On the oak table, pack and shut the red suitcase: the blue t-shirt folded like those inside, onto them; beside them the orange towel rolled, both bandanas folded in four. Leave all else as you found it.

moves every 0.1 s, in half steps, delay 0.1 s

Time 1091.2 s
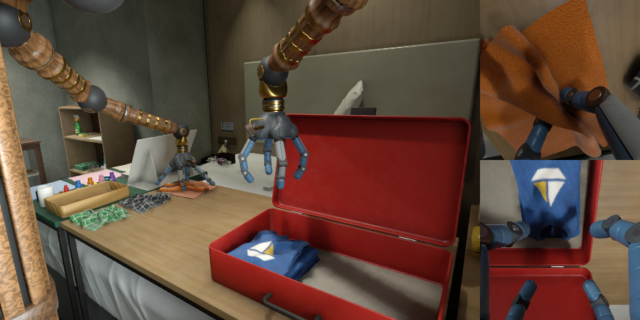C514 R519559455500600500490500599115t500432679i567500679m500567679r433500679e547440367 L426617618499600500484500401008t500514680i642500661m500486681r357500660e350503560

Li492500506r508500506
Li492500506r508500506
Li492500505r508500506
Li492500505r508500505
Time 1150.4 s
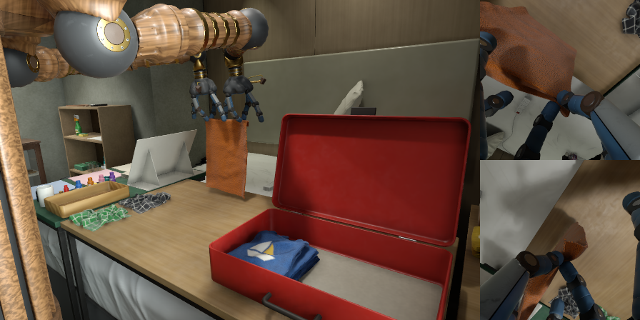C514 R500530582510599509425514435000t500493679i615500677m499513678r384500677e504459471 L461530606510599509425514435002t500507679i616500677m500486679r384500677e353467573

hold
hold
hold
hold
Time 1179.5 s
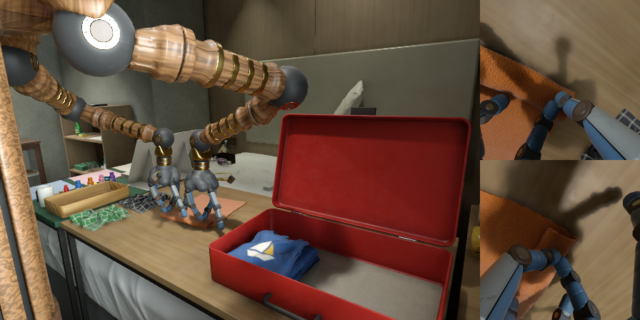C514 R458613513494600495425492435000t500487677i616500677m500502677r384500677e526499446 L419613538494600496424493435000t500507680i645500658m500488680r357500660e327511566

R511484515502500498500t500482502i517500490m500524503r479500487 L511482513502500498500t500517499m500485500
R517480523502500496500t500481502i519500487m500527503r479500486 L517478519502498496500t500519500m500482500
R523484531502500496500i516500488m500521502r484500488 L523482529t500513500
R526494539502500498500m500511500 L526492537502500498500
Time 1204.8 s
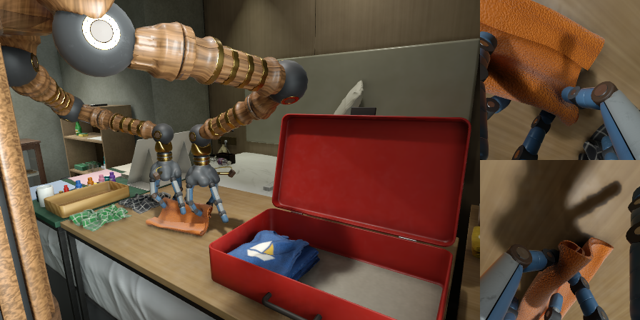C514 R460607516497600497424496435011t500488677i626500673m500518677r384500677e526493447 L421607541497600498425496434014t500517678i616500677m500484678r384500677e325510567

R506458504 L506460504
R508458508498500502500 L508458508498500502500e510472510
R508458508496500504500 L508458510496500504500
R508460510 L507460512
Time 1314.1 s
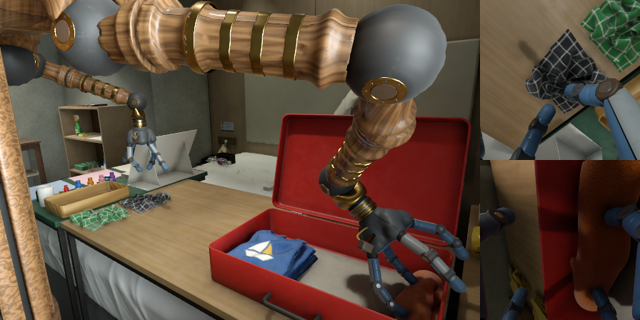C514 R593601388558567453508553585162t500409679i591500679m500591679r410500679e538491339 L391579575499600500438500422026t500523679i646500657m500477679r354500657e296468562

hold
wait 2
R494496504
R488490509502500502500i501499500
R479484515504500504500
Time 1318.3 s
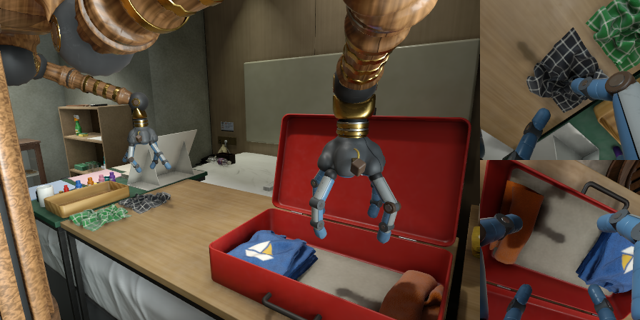C514 R547568399500600500451500587135t500422679i576500679m500576679r424500679e517464306 L393579577500600500444500417053t500537679i646500657m500464679r354500657e297469563

R427494559500504500500t500506500i488500500m500488500r512500500e534506536 L511500513500486500500
R427494559500504502500t500508500i488500500m500488500r512500500e538510542 L509502512500486498500
R427496557500506502500t500510500i488500500m500488500r512500500e540512546 L509502512500488498500
R429496557t500512500i488500500m500488500r512500500e542514552 L511502513500488500500
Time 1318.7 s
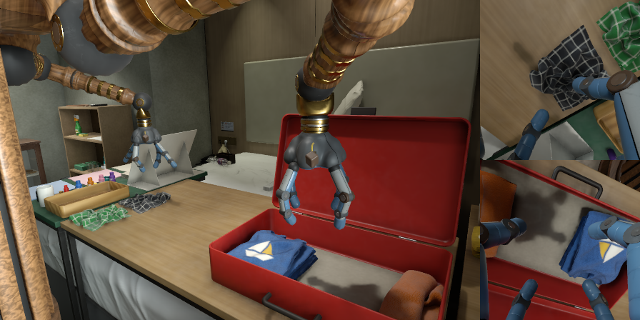C514 R532567412500600500454501589112t500430679i561500679m500561679r439500679e524466315 L395580580500600500453500412055t500537679i646500657m500463679r354500657e300471564

R429496559502504500500t500512500i488500500m500488500r512500500e543512560 L511502513502486500500
R429498559502504502500t500512500i488500500m500488500r512500500e543518564 L511504513502486500500
R429498559500504502500t500512500i488500500m500488500r512500500 L511504513500486500500
R429498559500504500500t500512500i487500500m500488500r512500500 L514504511500488498500
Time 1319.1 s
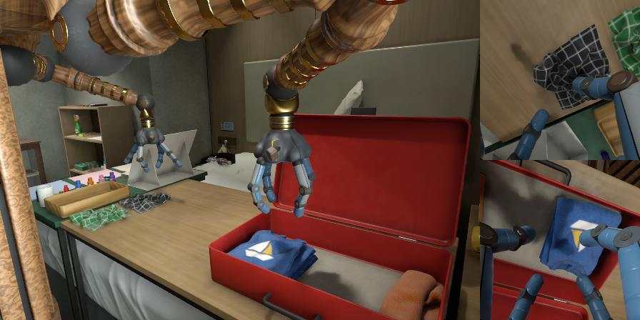C514 R516567425500600500457500591081t500446679i546500679m500546679r454500679e534469329 L398581583500600500463500407055t500537679i646500657m500463679r354500657e303472566

R429498559500504500500t500512500i487500500m500488500r513500500 L513502513500488498500
R429498559500504502500t500512500i487500500m500487500r513500500 L511504513500486500500
R429498561502506502500t500512500i494500500m500494500r506500500e537524600 L511504513502486500500
R429498561t500512500i495500500m500494500r506500500e533520606 L514506511502488500500
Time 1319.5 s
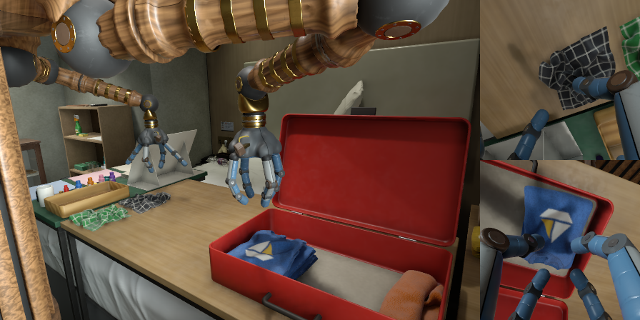C514 R501567439500600499461501592051t500461679i531500679m500532679r469500679e543474349 L401582586500600500472500404055t500537679i646500657m500463679r354500657e306474567

R429498559500504500500t500502499i495500498m500495498r505500498 L514506511500488500500
R429500559500504500500t500503498i490500496m500489496r511500496 L514510511500486500500
R431500561502506502500t500504500i499500500m500499500r501500500 L513510513502486498500
R431500561502506502500t500503500i498500500m500499500r502500500 L514510511500488498500e524512507
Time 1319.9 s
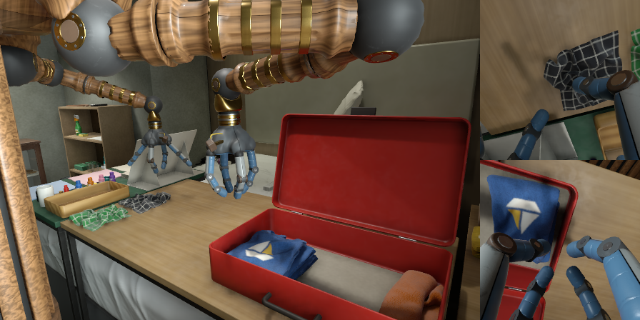C514 R485567453500600499464501593035t500469678i523500677m500523677r477500677e548480374 L405584590500600500482500402055t500537679i646500657m500463679r354500657e309477568

R431500559500506500500t500505498i495500498m500496498r504500498 L514510511500488500500
R437502555500504500500t500499501i502500501m500502501r498500501 L514510511502488500500
R460502532t500500502i504500502m500504502r496500502e495514564 L508508504502492500500
Rr495500502e499502516
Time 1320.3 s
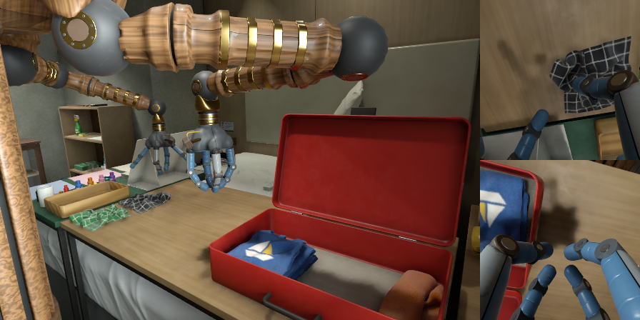C514 R472567465500600499468501595033t500472678i523500678m500524678r476500678e547484397 L408587592500600500491500400055t500537679i646500657m500463679r354500657e313478569

Rt500501500
R500500494i501500500
R500500498
hold
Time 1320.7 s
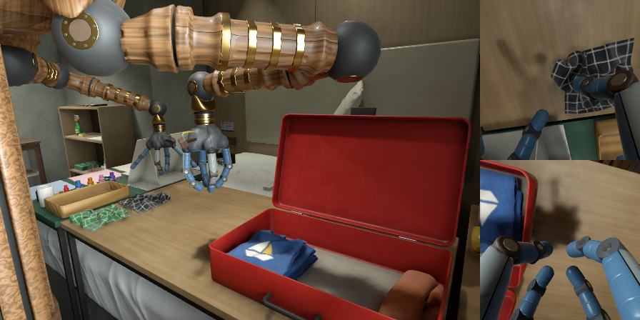C514 R471567465500600499468501595035t500473679i527500679m500527679r473500679e547484396 L408587592500600501492501400055t500537679i646500657m500463679r354500657e313478569

R502500500 L500500502
R502500498
hold
hold
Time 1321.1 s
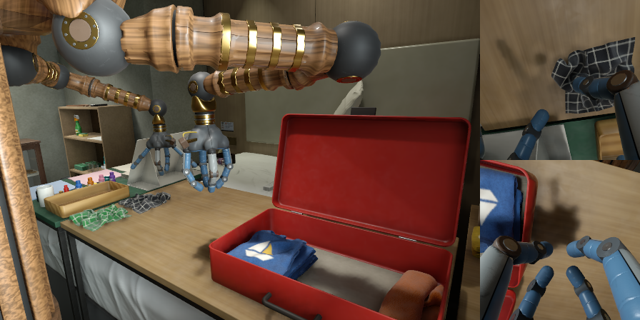C514 R471567466500600499468501595035t500473679i527500679m500527679r473500679e547484396 L408587593500600500492500400055t500537679i646500657m500463679r354500657e313478569

R471502523500504500500 L508504502500494500500
R442506551500506500500e484518597 L514512509500488500500
R431508565500506500500e473520615 L515518513500486500500
R431508563500506500500e469522605 L513516515500488500500
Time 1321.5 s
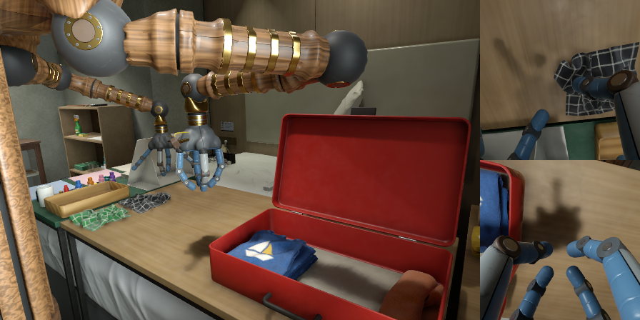C514 R461569475500600499472501596035t500473679i527500679m500527679r473500679e544487413 L410590594500600500499500400055t500537679i646500657m500463679r354500657e316481570

R431508559502506500500e463524598 L512510509500490500500
R433508557502506500500e460520594 L508506502502492498500
R433508557502506500500e456518590 L504502498502496498500
R433510559502506500500e454518584
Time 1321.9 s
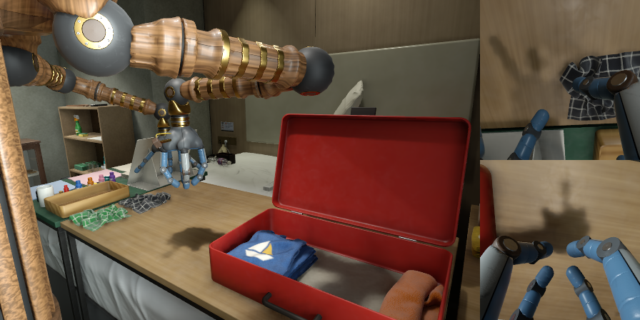C514 R447571489500600499476501597035t500473679i527500679m500527679r473500679e534491435 L412592596501600500505500400055t500537679i646500657m500463679r354500657e318483570

R435512561502506500500e452518578
R437512561502506502500e449520572
R437512561502506502500e445518570
R437514561502506500500e443516567
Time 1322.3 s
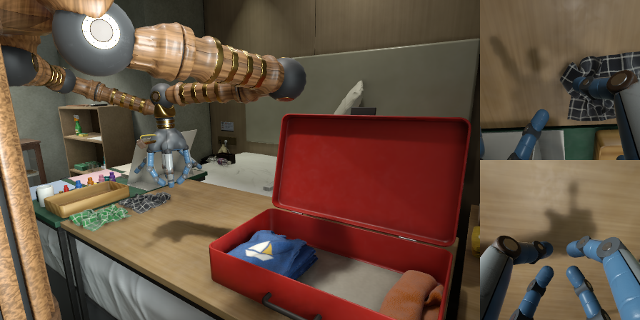C514 R432574503500600499481501598035t500473679i527500679m500527679r473500679e522495452 L412592596501600500505500400055t500537679i646500657m500463679r354500657e318483570

R437514561502506500500e441514563
R439514563504504500500
R441514565504504500500
R441516563502504500500
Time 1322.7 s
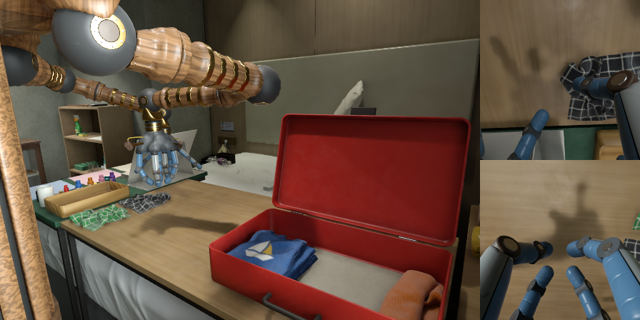C514 R418577518500600499485501599035t500473679i527500679m500527679r473500679e508498466 L412592596501600500505500400055t500537679i646500657m500463679r354500657e318483570

R441518563502504502500e436508549
R443522563
R445524566504502500500
R445526564
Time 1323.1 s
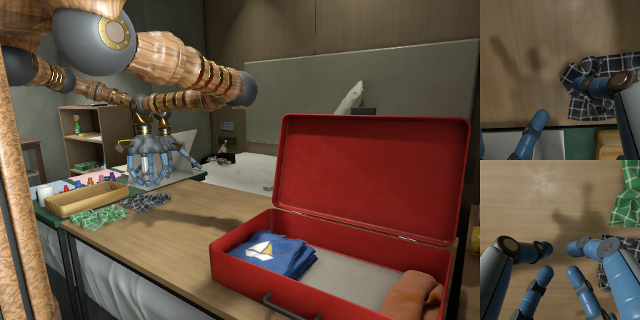C514 R405582532500600498487502599035t500473679i527500679m500527679r473500679e492501477 L412592596501600500505500400055t500537679i646500657m500463679r354500657e318483570

R445526564504502500500e426512537
R447528564502504500500e422510534
R451526558e427510529
R460522550504502502500e437510523
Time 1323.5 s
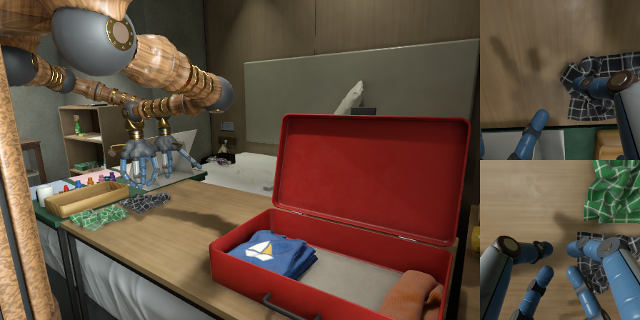C514 R393589546500600498489502599035t500473679i527500679m500527679r473500679e475503485 L412592596501600500505500400055t500537679i646500657m500463679r354500657e318483570

R470516539
R481510525
R493504512
R500500500502500500500
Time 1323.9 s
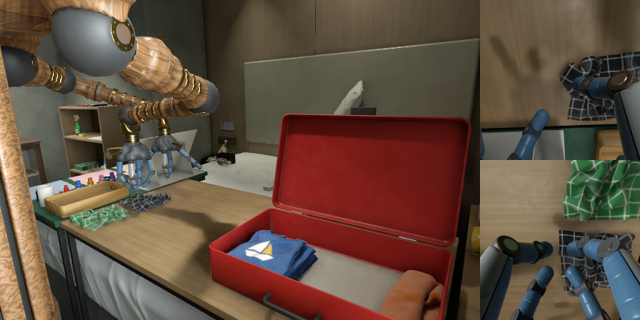C514 R388592553500600499490501599035t500473679i527500679m500527679r473500679e467504487 L412592596501600500505500400055t500537679i646500657m500463679r354500657e318483570

hold
hold
R500498498 L500498498
hold
L500496496
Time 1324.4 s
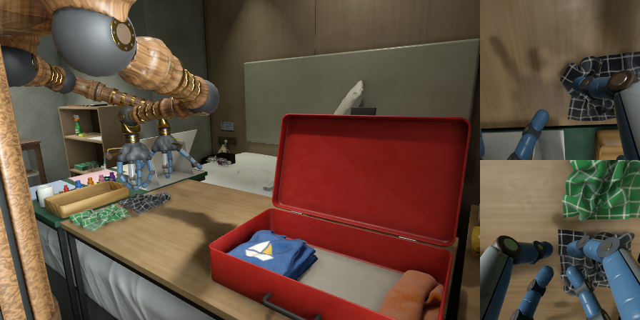C514 R388592553500600499490501599035t500473679i527500679m500527679r473500679e468504487 L412592596501600500505500400055t500537679i646500657m500463679r354500657e318483570

R498496496
hold
R500498496
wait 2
L500504494500498500500t500505500m500495500
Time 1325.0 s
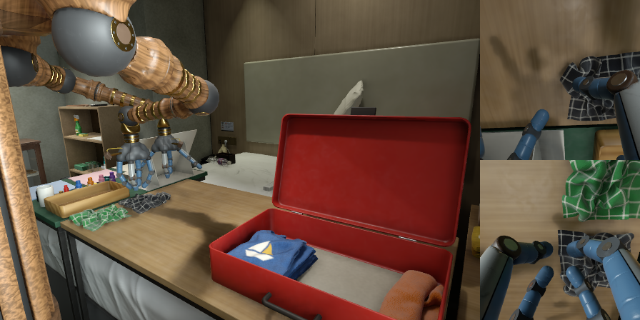C514 R388592553500600499490501599035t500473679i527500679m500527679r473500679e468504487 L412592596501600500505500400055t500537679i646500657m500463679r354500657e318483570

L498512492500494500500
L496522490500490502500
L494530490500488502500e510520500
L495536488500486500500e510520500
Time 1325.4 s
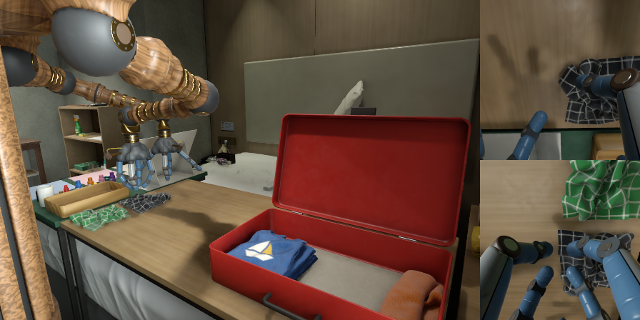C514 R388592553500600499490501599035t500473679i527500679m500527679r473500679e468504487 L411596595500600500510500401064t500542679i646500657m500458679r354500657e318486570

L495540488500484500500
L495544488500486500500
L496542490500488500500
L496542490500490500500
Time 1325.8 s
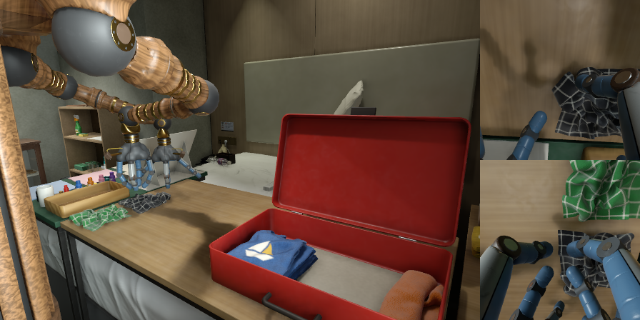C514 R388592553500600499490501599035t500473679i527500679m500527679r473500679e468504487 L410605593500600499521499402064t500542679i646500657m500458679r354500657e319492570

L496544492502494500500
L498540494502496500500e514526499
L500534496
L500524496
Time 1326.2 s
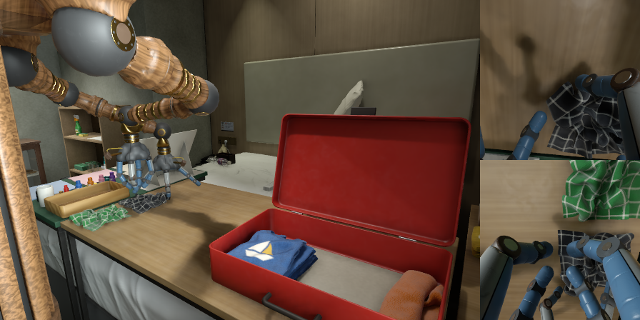C514 R388592553500600499490501599035t500473679i527500679m500527679r473500679e468504487 L410615592500600500526500403064t500542679i646500657m500458679r354500657e320497569

L500516496
L500506498
hold
hold
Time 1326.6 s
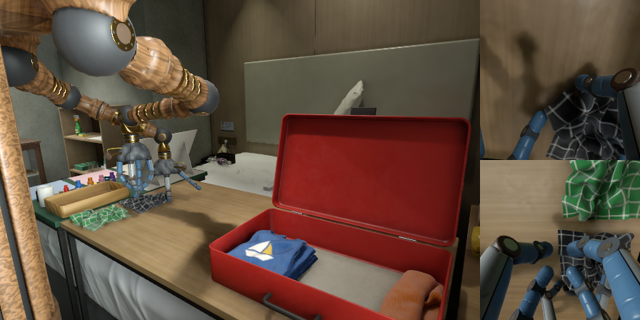C514 R388592553500600499490501599035t500473679i527500679m500527679r473500679e468504487 L410618592500600500526500403064t500542679i646500657m500458679r354500657e321499569

hold
Lt500495500m500505500
L498498496
Lt500495500m500505500
Lt500495500m500505500
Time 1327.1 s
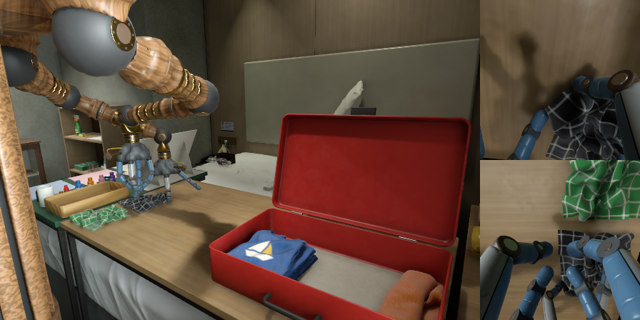C514 R388592553500600499490501599035t500473679i527500679m500527679r473500679e468504487 L410618592500600500526500403055t500537679i646500657m500463679r354500657e320499569

Lt500496500m500505500
Lt500495500m500505500
Lt500495500m500506500
Lt500495500m500506500
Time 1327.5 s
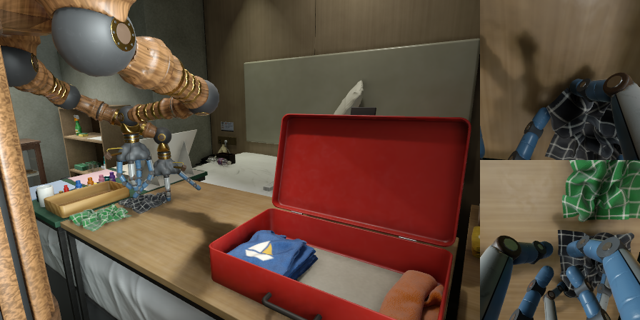C514 R388592553500600499490501599035t500473679i527500679m500527679r473500679e468504487 L410618592500600500526500403043t500531679i646500657m500469679r354500657e320499569

Lt500495500m500506500
Lt500495500m500506499
Lt500495500m500506499
Lt500495500m500505500
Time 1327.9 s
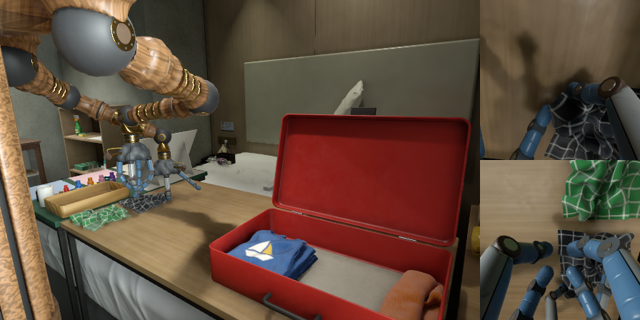C514 R388592553500600499490501599035t500473679i527500679m500527679r473500679e468504487 L410618592500600500526500403029t500524679i646500657m500476679r354500657e320499569

Lt500495500m500504500
Lt500495500m500505500
Lt500495500m500505500
Lt500495500m500505500
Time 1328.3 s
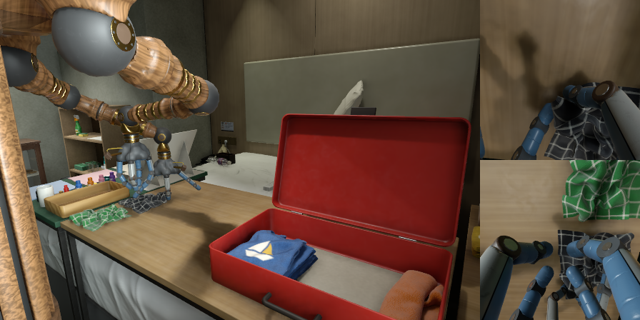C514 R388592553500600499490501599035t500473679i527500679m500527679r473500679e468504487 L410618592500600500526500403017t500518679i646500657m500481679r354500657e320499569

Lt500495500m500505500
Lt500495500m500506500
Lt500495500m500506500
Lt500495500m500506500
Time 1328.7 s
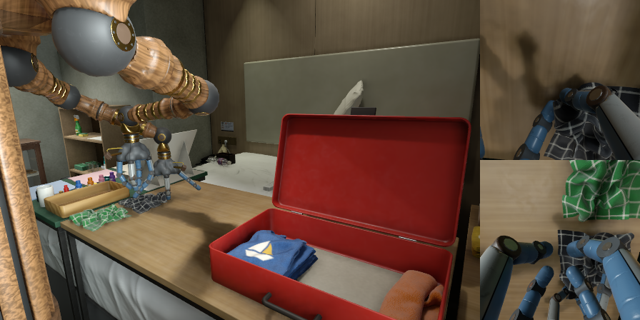C514 R388592553500600499490501599035t500473679i527500679m500527679r473500679e468504487 L410618592500600500526500403004t500511679i646500657m500488680r354500657e320499569

Lt500495500m500506499
Lt500495500m500508501
Lt500493500m500508500
Lt500491498m500511496
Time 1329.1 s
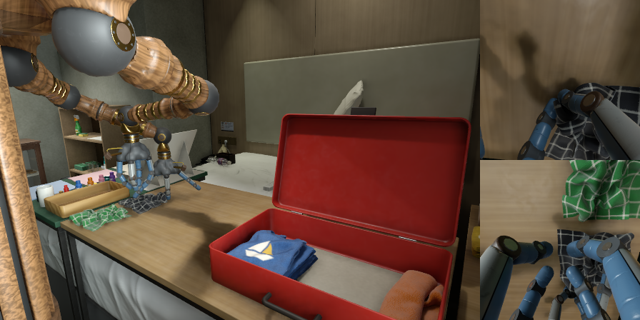C514 R388592553500600499490501599035t500473679i527500679m500527679r473500679e468504487 L410618592500600500526500403000t500510682i646500657m500491683r354500657e320499569

Lt500486492i497500503m500519491r503500503
Lt500481487i493500506m500529484r507500506
Lt500478486i492500507m500532482r508500507
Lt500477486i492500506r508500506
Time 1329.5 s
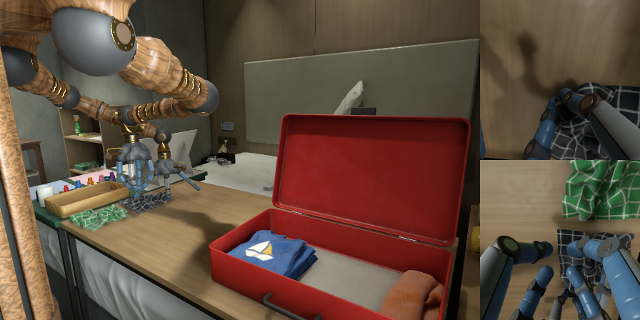C514 R388592553500600499490501599035t500473679i527500679m500527679r473500679e468504487 L410618592500600500526500403000t500511682i641500662m500493682r359500662e320499569

L498498496i492500506m500530482r508500506
Li492500506r508500506
L498500496i492500505r508500505
L498500498i493500504r507500504
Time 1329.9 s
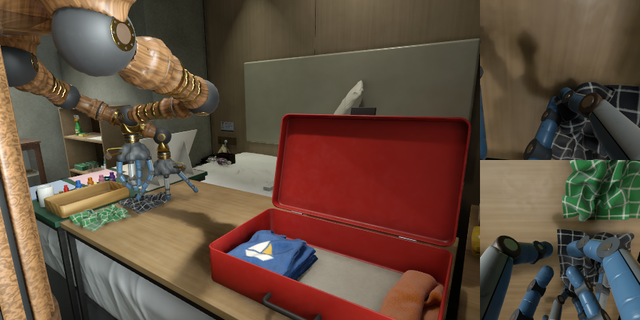C514 R388592553500600499490501599035t500473679i527500679m500527679r473500679e468504487 L409618592500600500526500403000t500511682i631500670m500494682r369500670e320499568

hold
L498500498i494500503r506500503
Li493500504r507500504
Li493500504r507500503
Li495500502r505500502
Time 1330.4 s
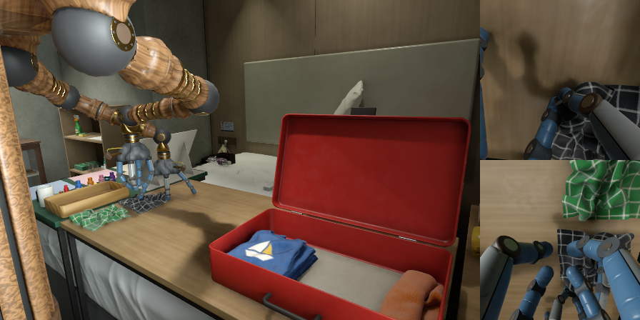C514 R388592553500600499490501599035t500473679i527500679m500527679r473500679e468504487 L409618592500600500526500403000t500511683i622500675m500494682r379500675e320499568

Lr504500502
Li498500501r503500501
Li498500501
hold
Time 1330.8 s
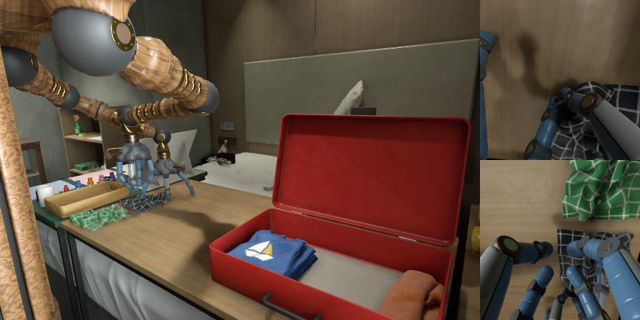C514 R388592553500600499490501599035t500473679i527500679m500527679r473500679e468504487 L409618592500600500526500403000t500511682i616500677m500494682r385500677e320499568

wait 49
R500504500 L498494498500502500500
R498512502 L500486498
R498520506 L502476500500502500500
R498528508502500500500 L504472500500504500500
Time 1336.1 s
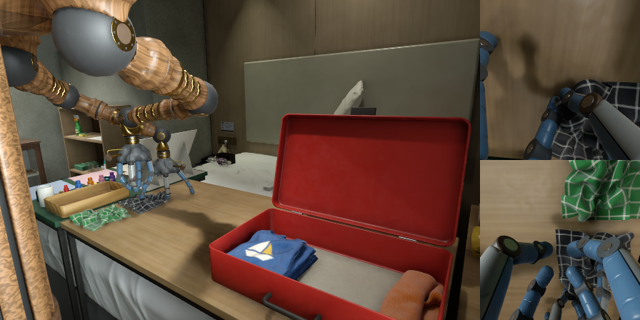C514 R388595554500600499490501599035t500473679i527500679m500527679r473500679e466506487 L409616592500600500525500403000t500511682i616500677m500494682r385500677e319498569

R498534510 L506470502500506500500e506484504
R497538512 L508470504500508500500e514482507
R499540512 L512472509502510500500
R499540512 L516476509500512500500
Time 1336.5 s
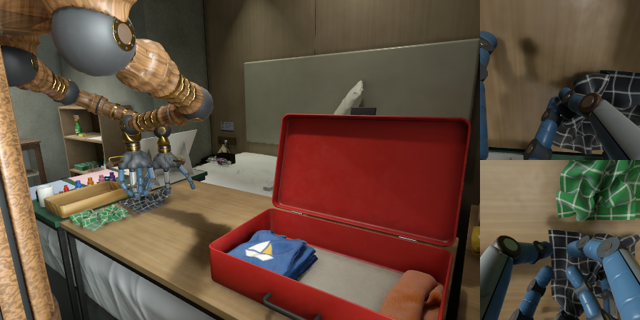C514 R387603557500600499490501599035t500473679i527500679m500527679r473500679e462510487 L411610594500600500519500402000t500511682i616500677m500494682r385500677e320493570

R500536510e474512503 L516482511500512500500
R500532508 L515486513500510500500
R500522506 L512490511500506500500
R500514502 L508492504500504500500
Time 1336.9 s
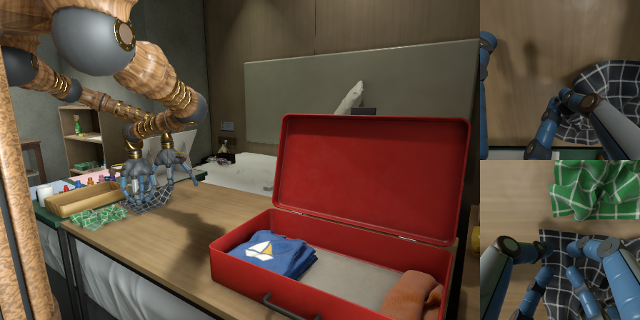C514 R387611560500600499490501599035t500473679i527500679m500527679r473500679e457513487 L414607597500600500511500401000t500511682i616500677m500494682r385500677e323492570

R500504500
L502496498502502500500
R500498496 L500498498
L500498498
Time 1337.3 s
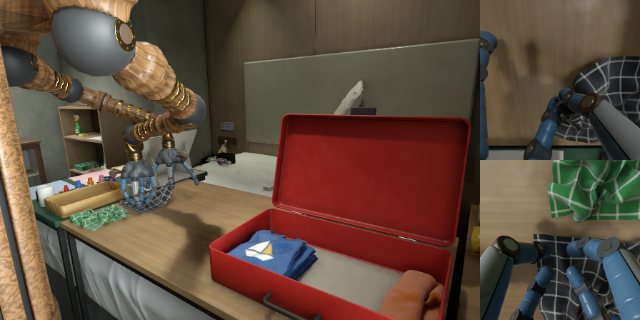C514 R387612560500600500490500599035t500473679i527500679m500527679r473500679e457513487 L415607597500600500510500400000t500511682i616500677m500494682r385500677e324492571

hold
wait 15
R502500496
R506502496
R510506494500502498500
